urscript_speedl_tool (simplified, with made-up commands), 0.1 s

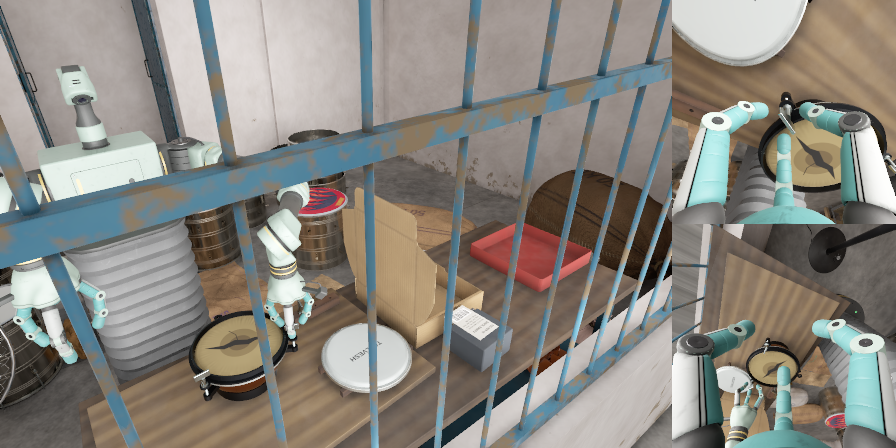R -465 456 519, 0 100 0, -48 0 88, 74, tips 0 -45 146, 39 22 147, -39 22 147. L -145 663 766, 0 100 0, 12 0 -99, 42, tips 0 29 147, 25 -15 147, -25 -15 146. Base. Camera 822, -3 46 89, 100 6 0

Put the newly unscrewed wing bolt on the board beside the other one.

right: speedl(in_tool([0.000, 0.000, 0.000, 0.00, 0.00, 0.00]), a=5)
right: rq_move(122)
right: set_thumb([0.000, 0.000, 0.000])
right: set_index([0.000, 0.000, 0.000])
right: set_middle([0.000, 0.000, 0.000])
left: speedl(in_tool([0.000, 0.000, 0.000, 0.00, 0.00, 0.00]), a=5)
left: rq_move(182)
left: set_thumb([0.000, -0.027, 0.000])
left: set_index([-0.022, 0.016, 0.000])
left: set_middle([0.021, 0.016, 0.002])
set_base([0.000, 0.000, 0.00])
